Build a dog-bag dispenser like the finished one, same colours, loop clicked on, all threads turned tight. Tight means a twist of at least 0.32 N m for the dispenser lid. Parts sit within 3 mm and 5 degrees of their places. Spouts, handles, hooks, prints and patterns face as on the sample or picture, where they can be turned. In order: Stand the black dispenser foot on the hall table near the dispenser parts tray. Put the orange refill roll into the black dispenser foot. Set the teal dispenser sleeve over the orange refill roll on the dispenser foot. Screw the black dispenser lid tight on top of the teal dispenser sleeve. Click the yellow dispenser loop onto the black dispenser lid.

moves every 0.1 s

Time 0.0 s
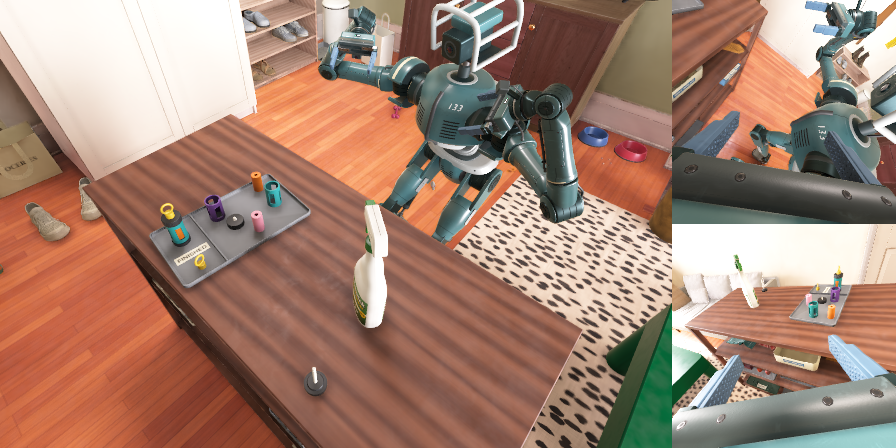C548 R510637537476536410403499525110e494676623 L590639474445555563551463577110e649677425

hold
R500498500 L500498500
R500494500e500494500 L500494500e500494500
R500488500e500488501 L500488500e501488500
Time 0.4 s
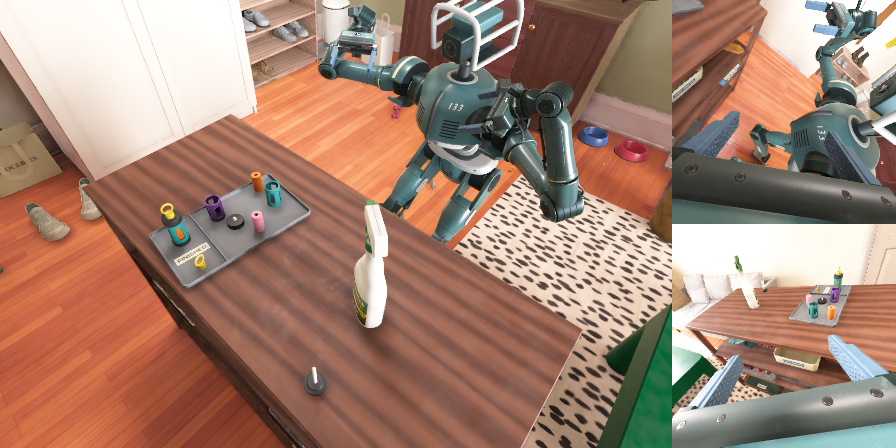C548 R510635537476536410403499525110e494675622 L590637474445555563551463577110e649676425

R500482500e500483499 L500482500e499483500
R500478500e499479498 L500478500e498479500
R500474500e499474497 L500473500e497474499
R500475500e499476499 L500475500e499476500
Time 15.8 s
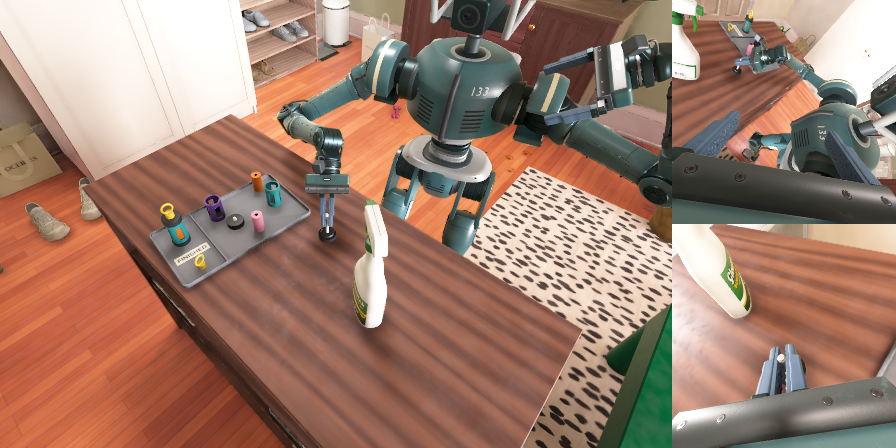C548 R493679408498569428400500502007e465666512 L602594419425555537517463591110e676632397

R503520500
R500514500
R499508500
R500505500
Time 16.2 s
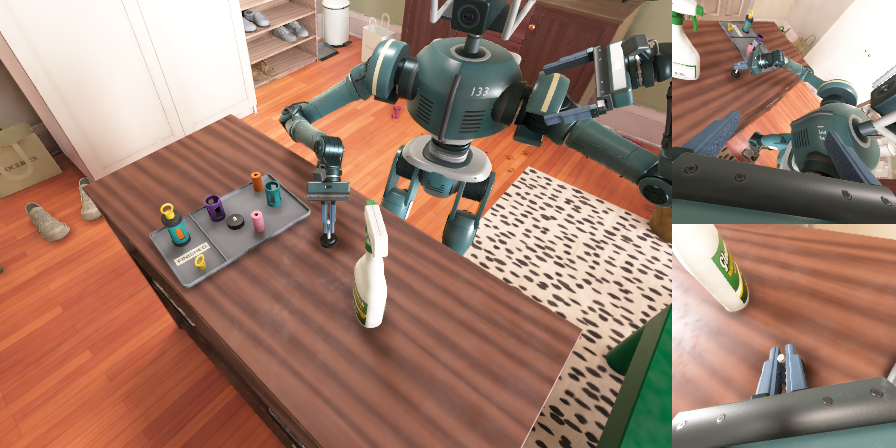C548 R493684408499569428400500502007e466668513 L602594419425555537517463591110e676632397

R500504500
hold
hold
R500502500501500500525
R500501500
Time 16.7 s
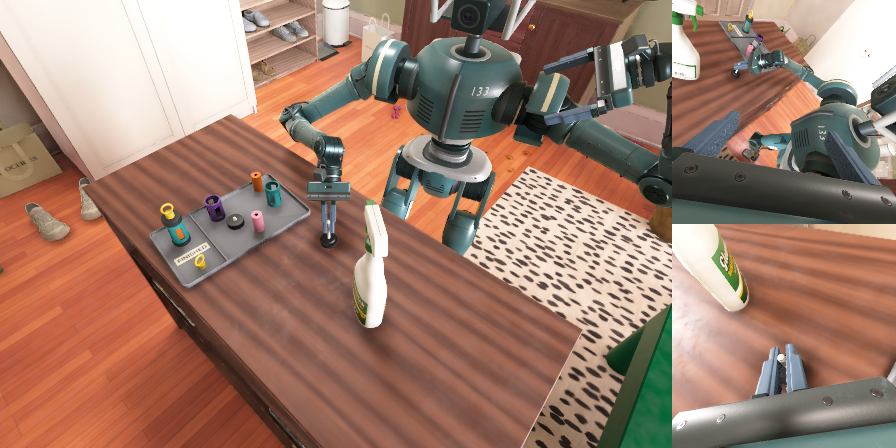C548 R493685408498570428400500502012e466668513 L602594419425555537517463591110e676632397

hold
R500498500
R500499500
hold
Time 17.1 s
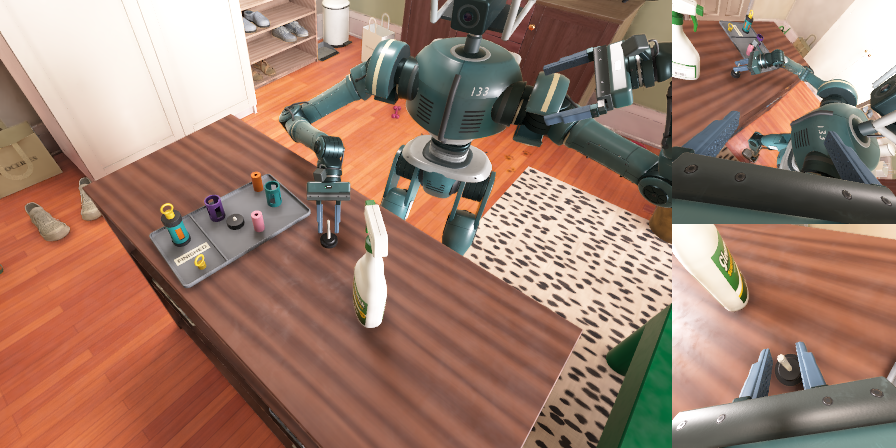C548 R493684408498570428400500502032e466668513 L602594419425555537517463591110e676632397

hold
hold
R500490507
R498480515
R491473524500502500500
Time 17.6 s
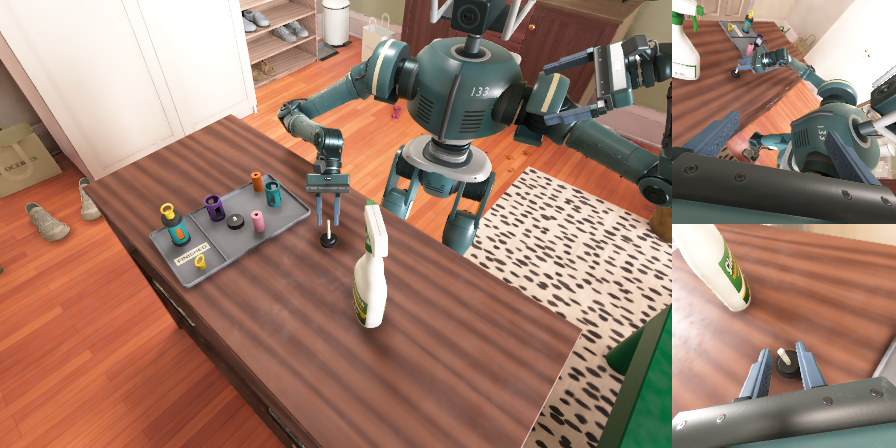C548 R492679412498570428400500502032e465666515 L602594419425555537517463591110e676632397

R483472530501505500504
R472478533502509499500
R464486533503512498507
R459491533504513498500
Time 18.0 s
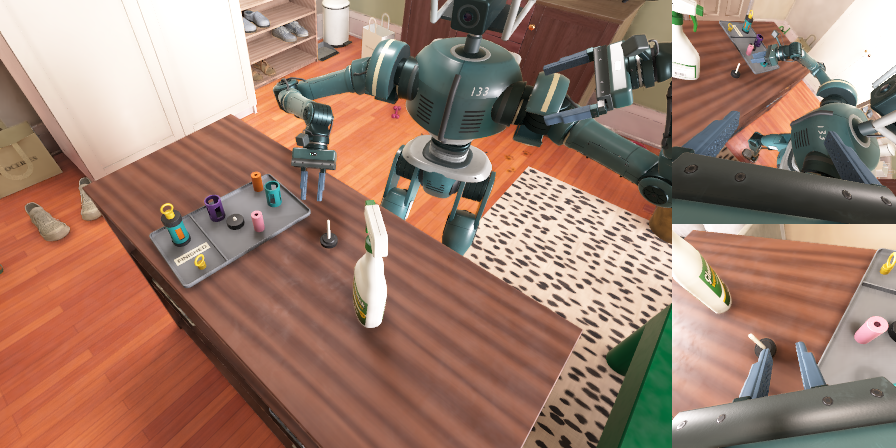C548 R480670426489572431401501517034e461655529 L602594419425555537517463591110e676632397

R459494533504513499510
R459496534503514499500
R459497535503514499503
R460498536503513499500
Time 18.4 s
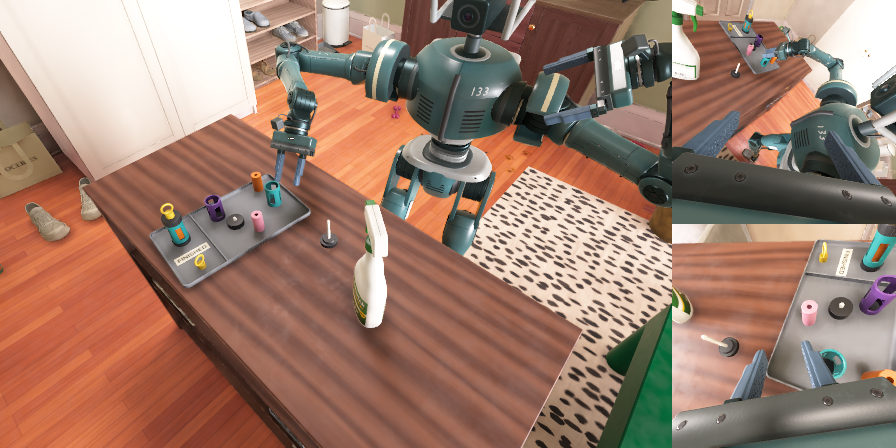C548 R462668441478575438407502536045e462633547 L602594419425555537517463591110e676632397

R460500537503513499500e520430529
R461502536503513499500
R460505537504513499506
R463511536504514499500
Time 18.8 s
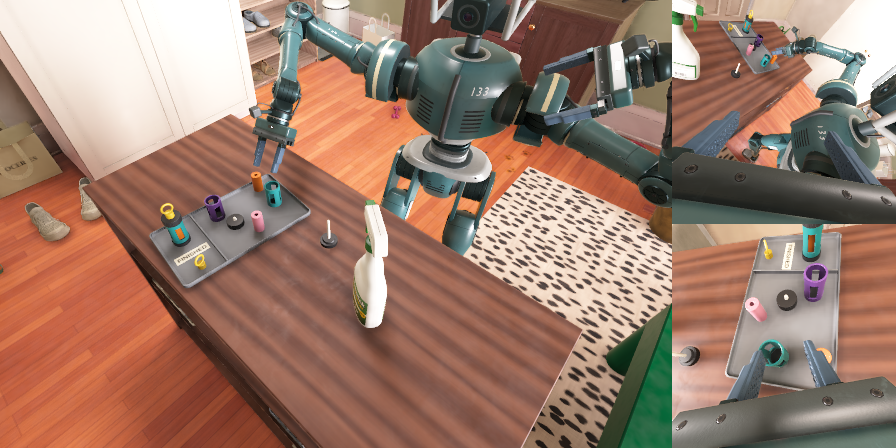C548 R446670456468578447415501553051e471609557 L602594419425555537517463591110e676632397

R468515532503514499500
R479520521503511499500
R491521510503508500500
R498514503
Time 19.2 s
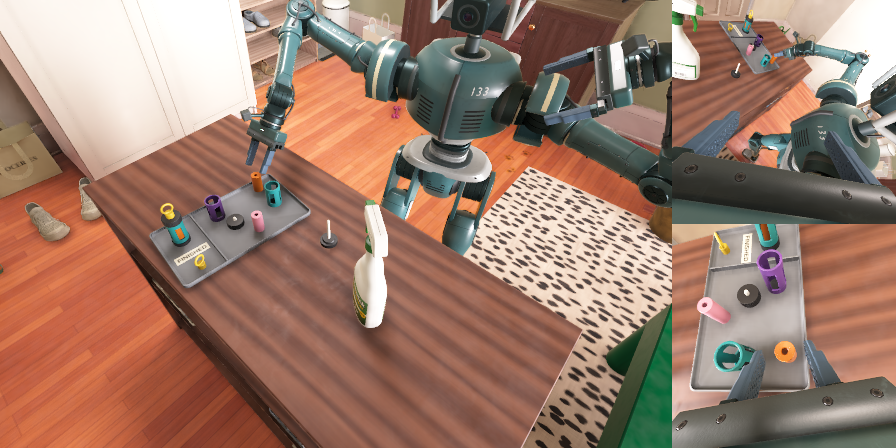C548 R439678464461581455424500565051e472606558 L602594419425555537517463591110e676632397

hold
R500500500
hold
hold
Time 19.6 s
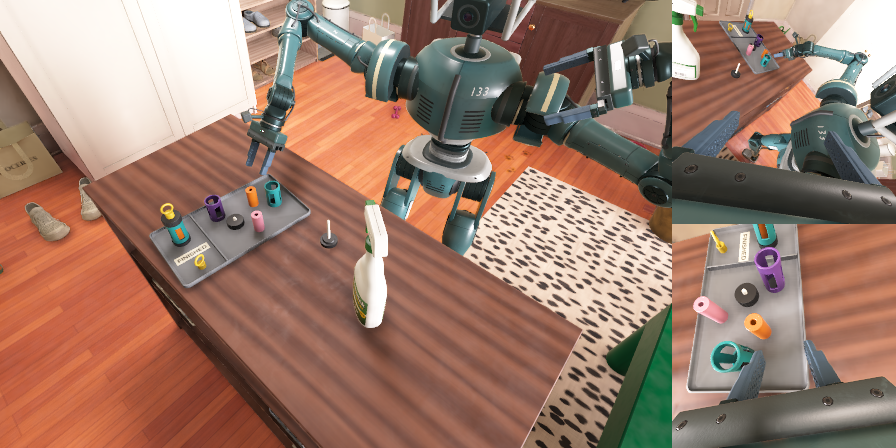C548 R438678464461581455424500565051e472607558 L602594419425555537517463591110e676632397

R497505492501502498500
R493510482502504497500
R492511472504507497500
R494507467505509496500
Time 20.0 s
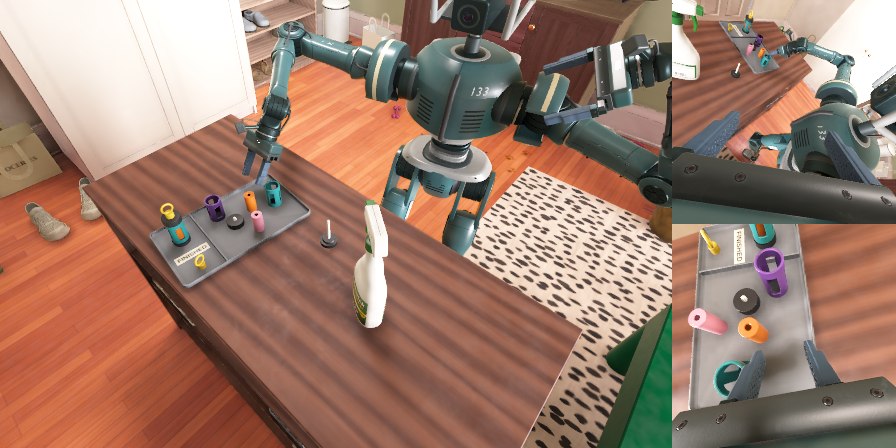C548 R436682455462584462429500571051e465621552 L602594419425555537517463591110e676632397

R499501469504508496500
R504497475503506497494e492554467
R503504484
R499514492501501500494
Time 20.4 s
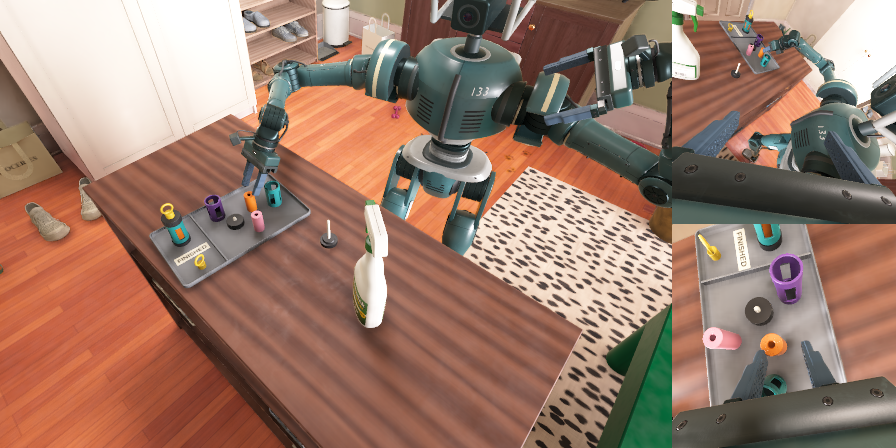C548 R436682446462587467435501576041e460645539 L603594419425555537517463591110e676632397

R497520496
R496526498501500499482
R495527499
hold
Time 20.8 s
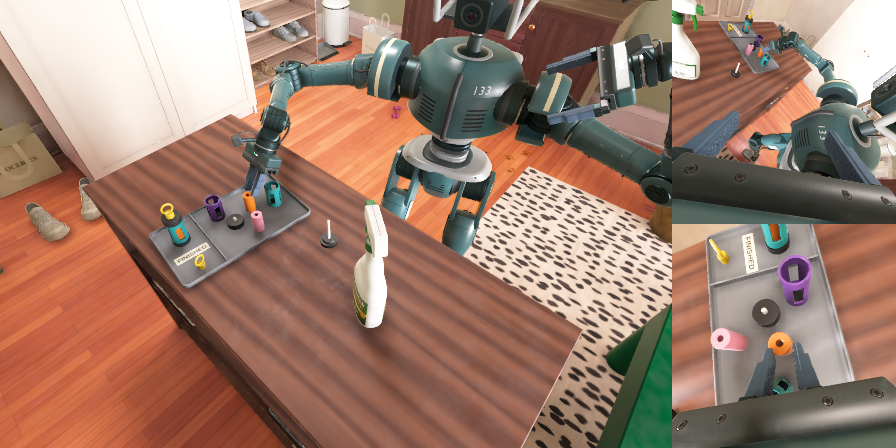C548 R437682444462585463434503575023e461645539 L604594419424554536517463591110e676632397

R492527504
hold
R493527504
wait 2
R494520503505501499500
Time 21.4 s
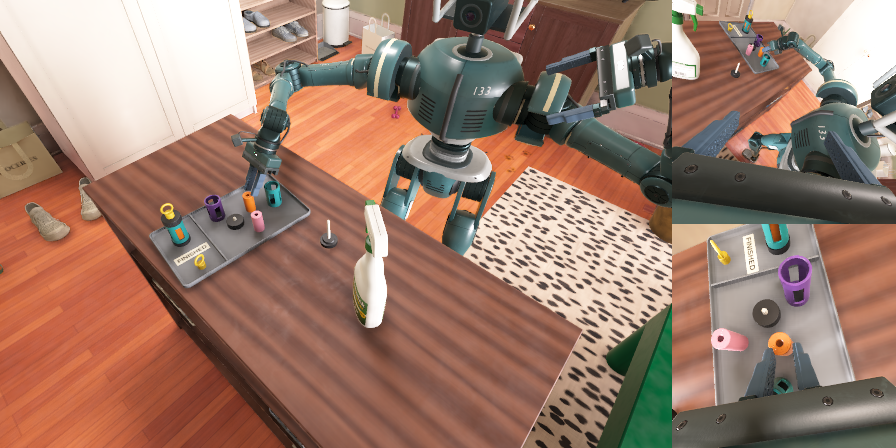C548 R437682444462584462434504575023e461645539 L604594419424554536517463591110e676632397

R496513502503501499500
R498506501501501499500
R499499500501500500500
R500493500501500500500
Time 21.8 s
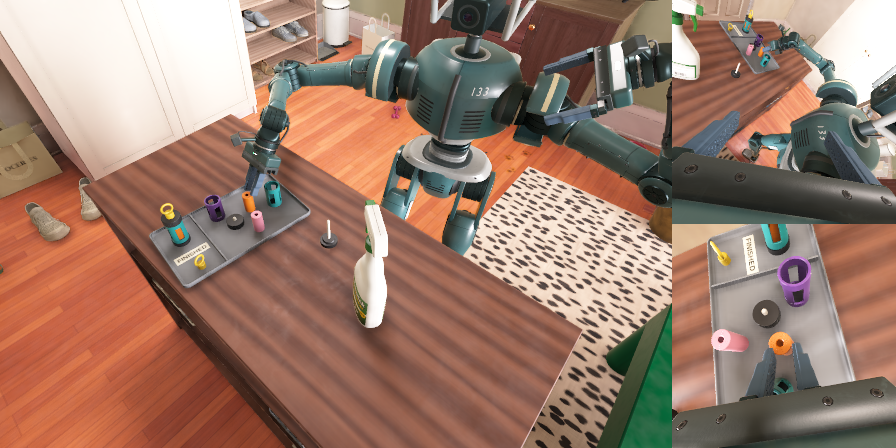C548 R437682444462584462434504575022e461645540 L602594419425555537517463591110e675632397

R501488500
R500489499503499500500
R498492497506499500529
R497497495
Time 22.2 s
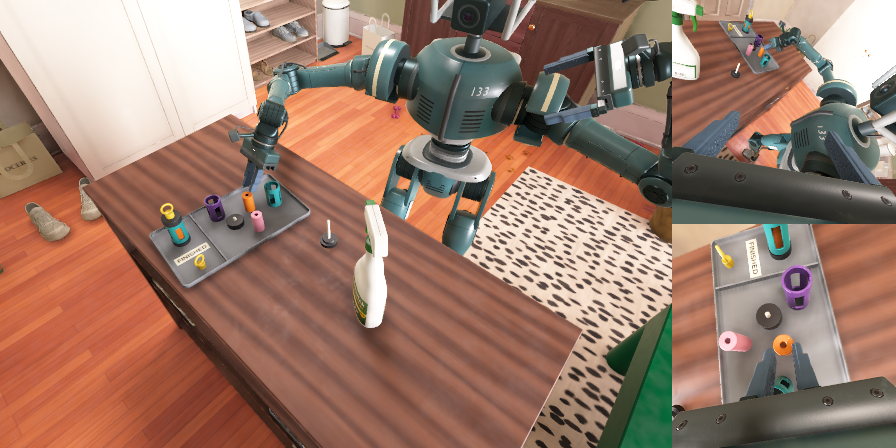C548 R437678444463586465433501574024e460647536 L602594419425555537517463591110e675632397

R498500495
R499500497
hold
R500500500500499500500
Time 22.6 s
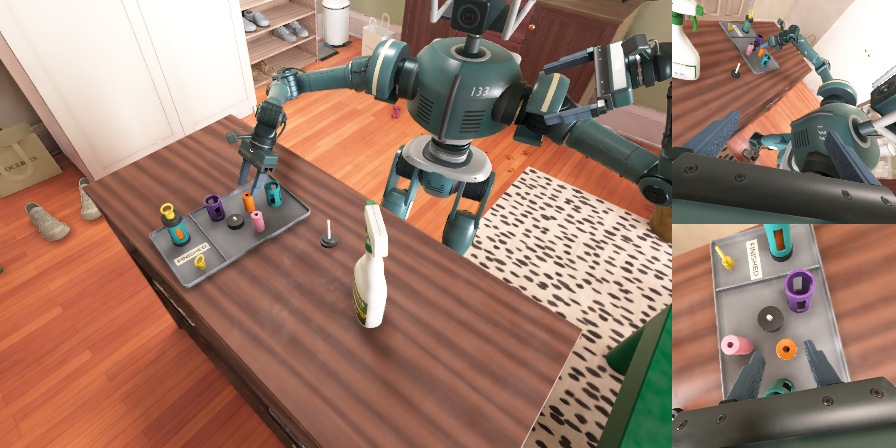C548 R436677442463587466433501574051e460648533 L602594419425555537517463591110e676632397

hold
hold
hold
R497508499
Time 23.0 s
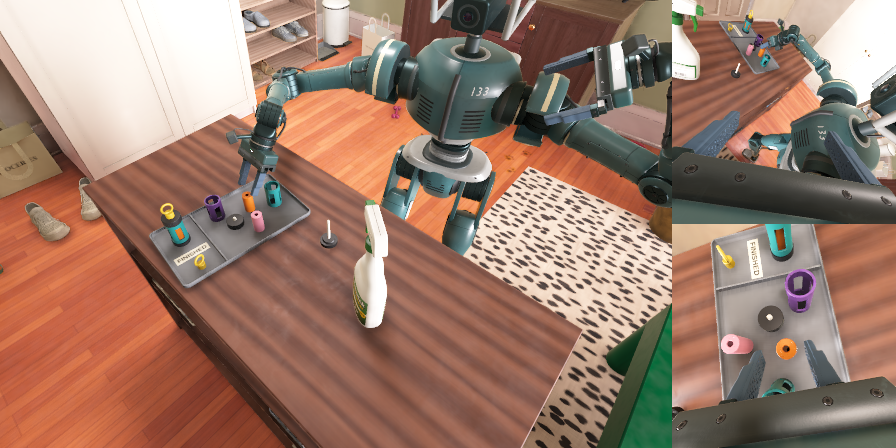C548 R436677442463587466432500574051e460648534 L602594419425555537517463591110e676632397

R495516498500500500494
R495521497
R496520497500500501490
R497517497
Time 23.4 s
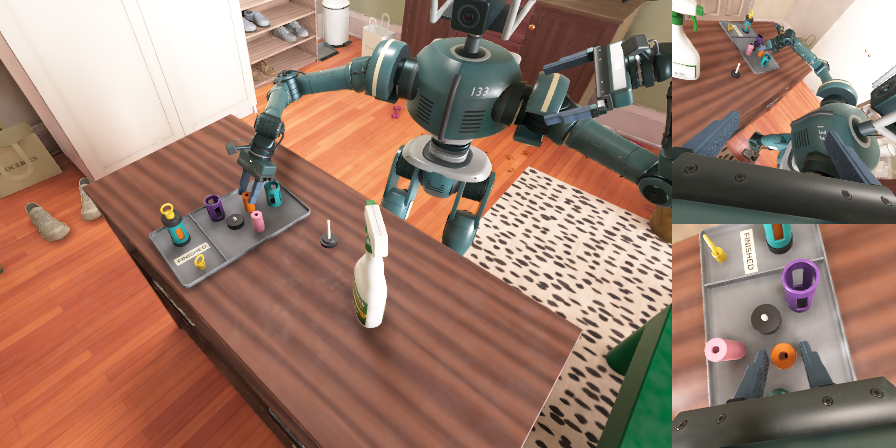C548 R434686441463586466432500574041e460650534 L602594419425555537517463591110e676632397

R498514497
R499509498
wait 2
R500500501500500500482
hold
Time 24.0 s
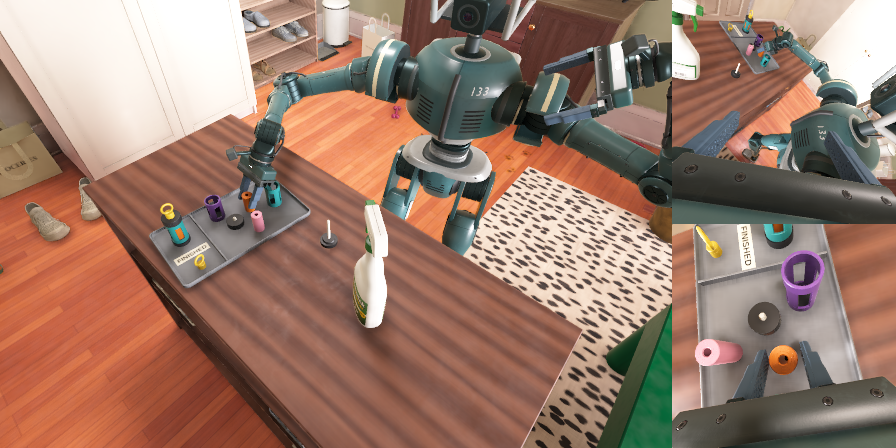C548 R433689441463586466433500574041e461652533 L602594419425555537517463591110e676632397

hold
hold
hold
hold
hold
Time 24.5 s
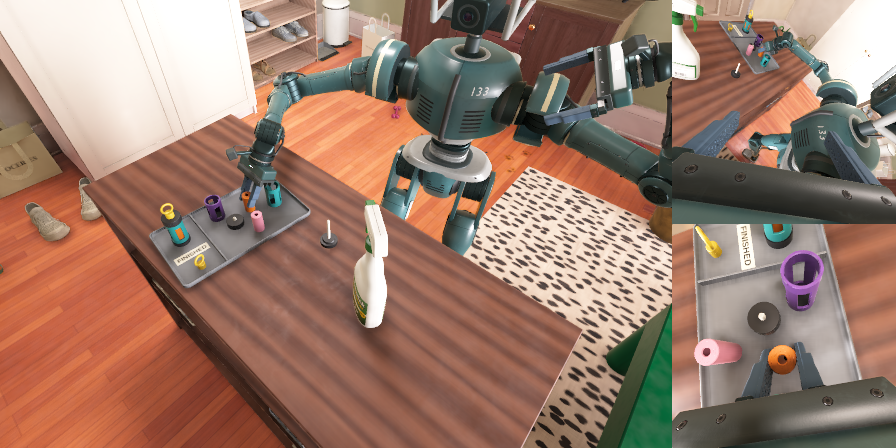C548 R433689441463586466432500574029e461652533 L602594419425555537517463591110e676632397

hold
hold
R500500500500500500494
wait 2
R501487499
R504475497
R515472492500494500500
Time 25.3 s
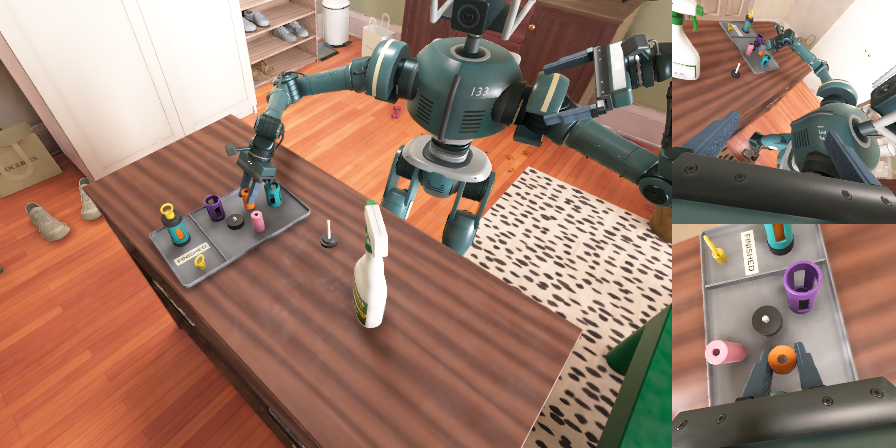C548 R434684440463586466433500574028e460651532 L602594419425555537517463591110e676632397

R527478487500488500500
R537485482500485500500
R543490479500484500500
R545490479500484500500
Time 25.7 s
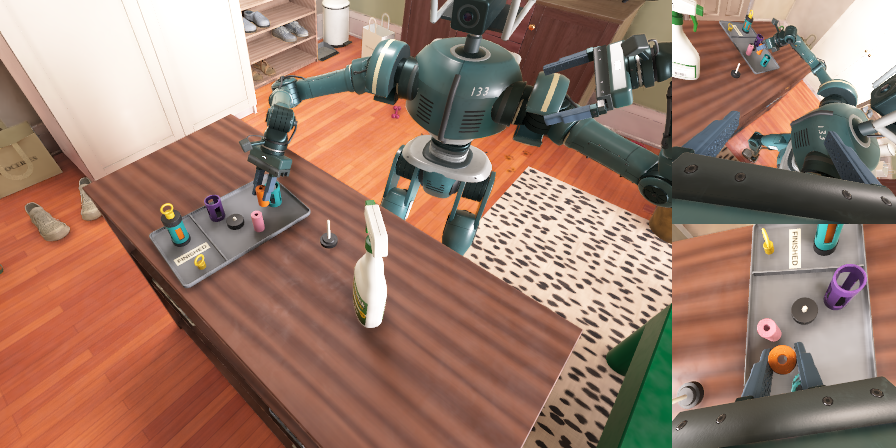C548 R449677433470586459419500559028e460653526 L602594419425555537517463591110e676632397

R544489481500485499500
R540488484500484499500
R537488485500482500500
R536488485500481500500
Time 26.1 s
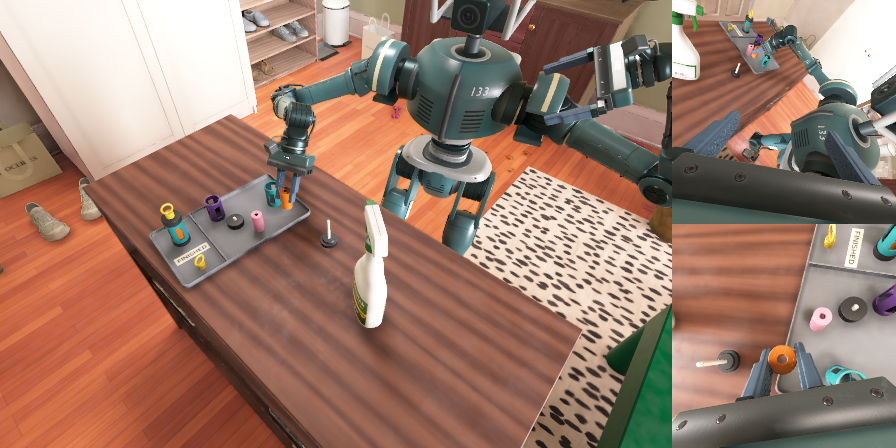C548 R466672426481586453407500537028e460655517 L602594419425555537517463591110e676632397

R536487485500482500500
R538485485500482500500
R539484485500483500500
R532487488500486500500
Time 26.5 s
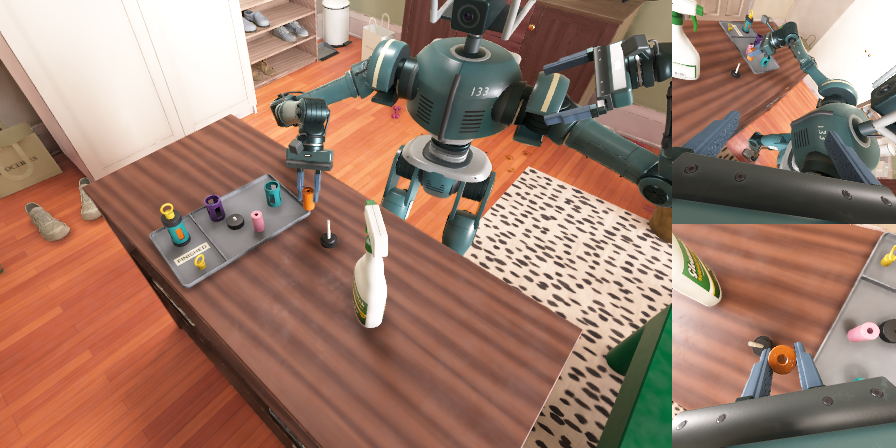C548 R482666419494587450401499512028e461656506 L602594419425555537517463591110e676632397

R523490491500490499500
R512495495500495499500
hold
hold
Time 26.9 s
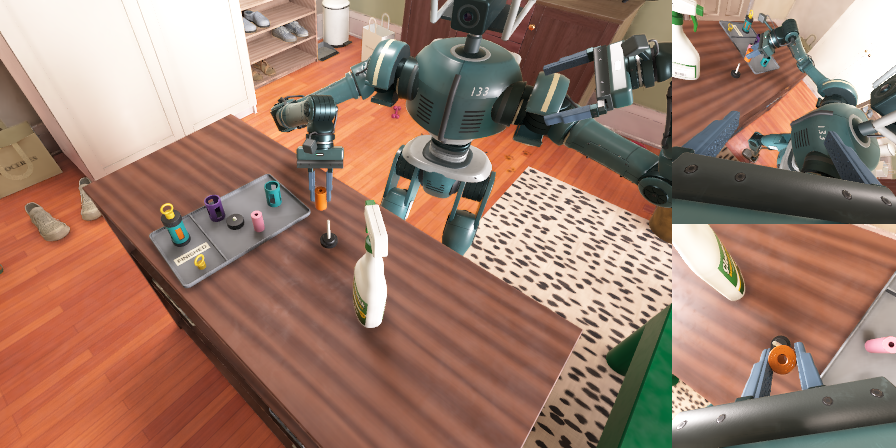C548 R488663416499587450400500502028e462656501 L602594419425555537517463591110e676632397

R500500500499500500500
hold
hold
R506503491
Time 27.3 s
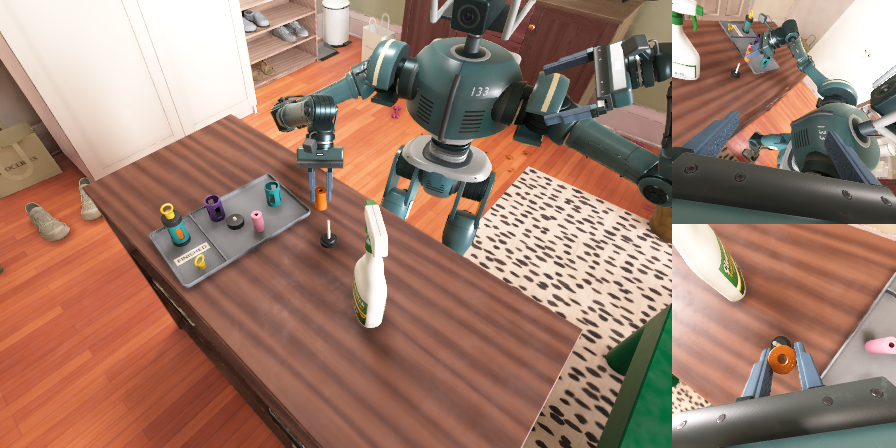C548 R489663416499586449400500502028e462656501 L602594419425555537517463591110e676632397

R511506482
R511508482
R508508488
R505510494
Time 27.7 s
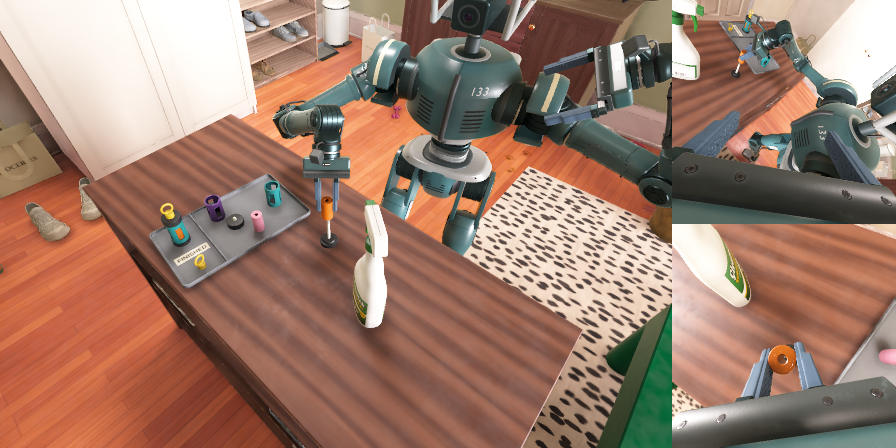C548 R493666410499586449400500502028e464658495 L602594419425555537517463591110e676632397

R502512498
R500514500
R500515500
R500523500
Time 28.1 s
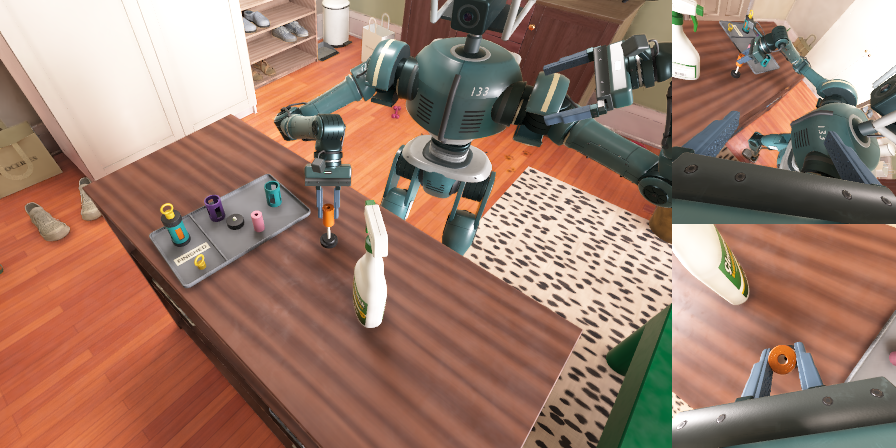C548 R493672409499586449400500502028e465660496 L602594419425555537517463591110e676632397

R500530500
R500531501
R500526501
R500520500
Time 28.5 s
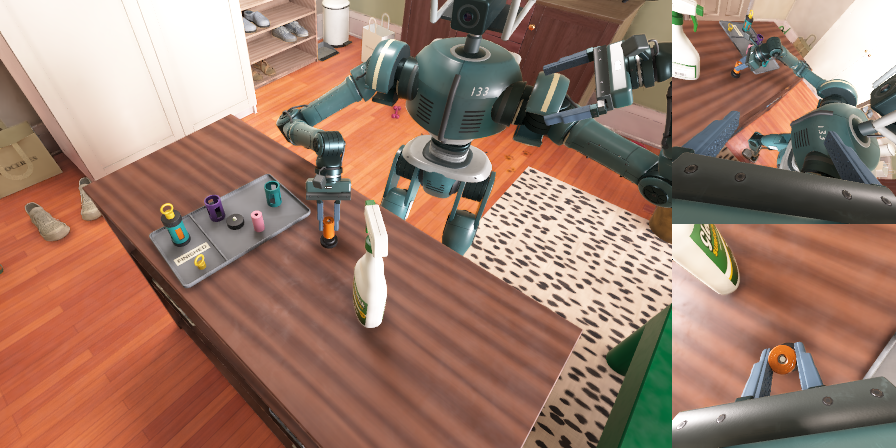C548 R493684409499586449400500502028e466665501 L602594419425555537517463591110e676632397

R500514500
R500507500
hold
hold
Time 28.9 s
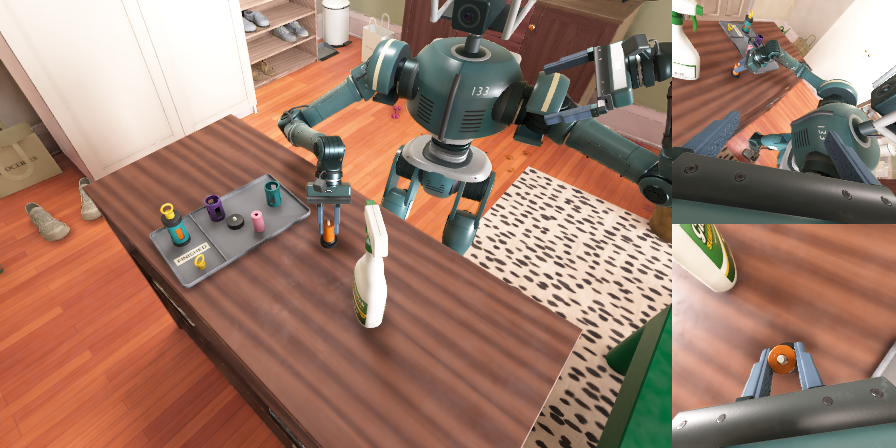C548 R493686409499586449400500502028e466666502 L603594419425555537517463591110e676632397

R500507501502499500517
hold
R500506500501500500500
hold
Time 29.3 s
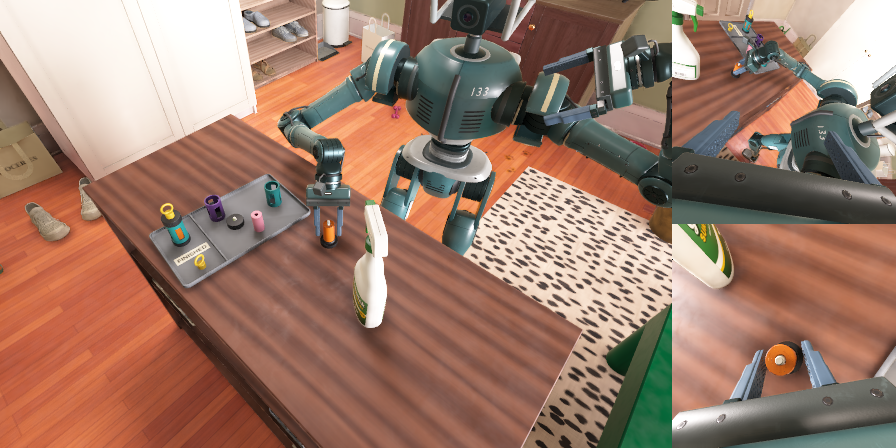C548 R493688409499587450400500502045e466666502 L602594419425555537517463591110e676632397

hold
R500499500
hold
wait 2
R500488506
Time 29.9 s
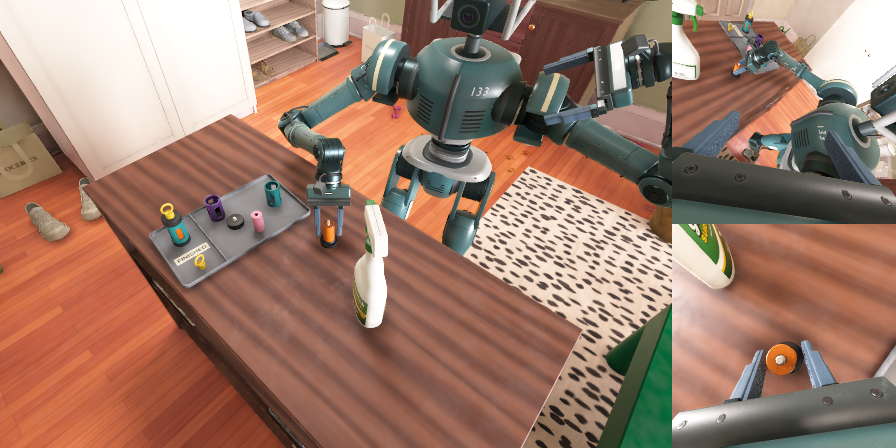C548 R493688410499587450400500502045e466666502 L602594419425555537517463591110e676632397

R499478514500501500503
R496485523499504500500
R490499531498508500505
R476501535498512500500
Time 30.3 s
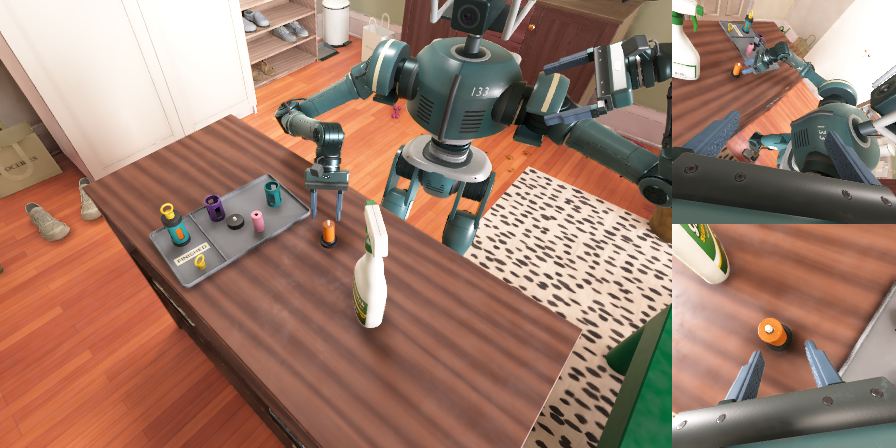C548 R490683420495586448400500510053e464663510 L602594419425555537517463591110e676632397

R463494536498514501504
R457489535497514501500
R457487533498513500503
R457485532498511500500
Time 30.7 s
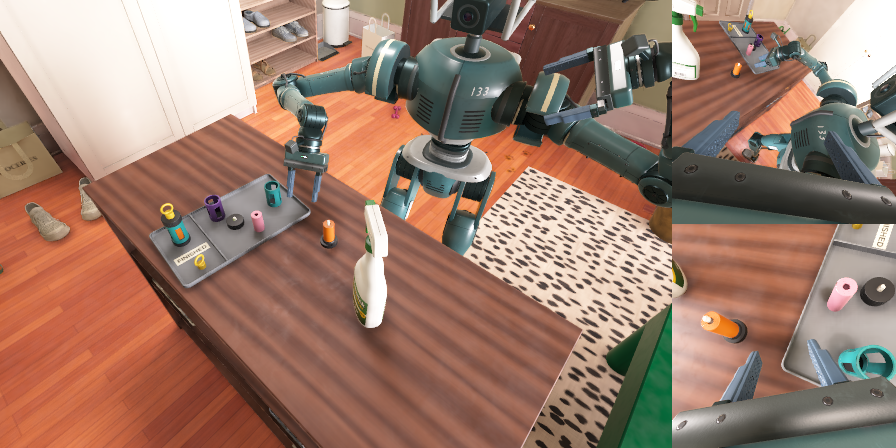C548 R472678435484584448404500530060e460652531 L602594419425555537517463591110e676632397

R456483532498511500504
R456483531498512501500
R459486528498512501500
R471500519498510501500
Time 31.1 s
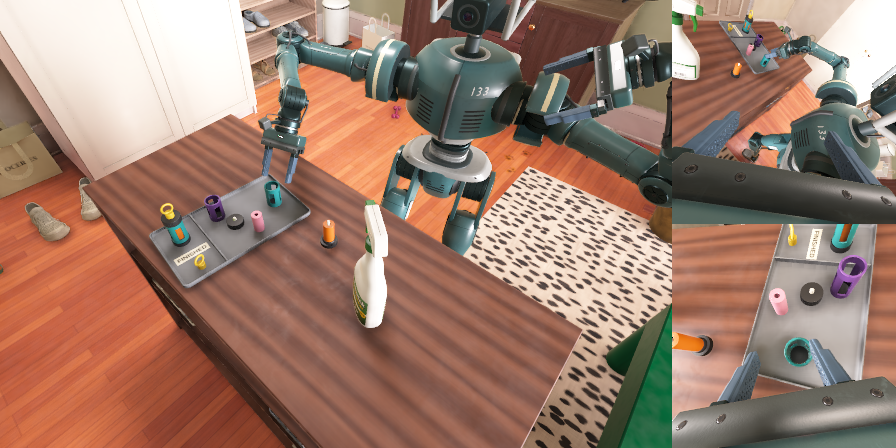C548 R455671448474581448411500545064e463627550 L602594419425555537517463591110e676632397

R485514510499508500500
R494514504500505500500
R498505502500502500503
hold
